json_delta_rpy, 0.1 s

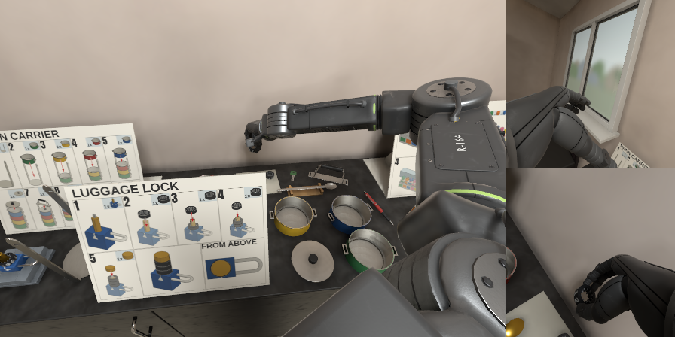R 587 -335 164, 14 -2 -99, 98 -10 15, 25, tips 12 20 104, 20 58 105, 5 58 105, -8 35 48, -18 35 43. L 339 359 638, 80 -39 -46, -57 -75 -34, 81, tips 13 10 103, 18 -89 104, 3 -89 105, -11 -90 102, -24 -88 86. Base. Head -32 46. Camera 121 -42 635, 59 -37 -72, -53 -85 0

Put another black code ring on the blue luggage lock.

{"right": {"position": {"x": -0.4, "y": -0.3, "z": 23.9}, "rotation": {"roll": 0.0, "pitch": -5.3, "yaw": 0.1}, "grip": 0.13}, "left": {"position": {"x": -0.5, "y": 0.0, "z": 0.1}}}
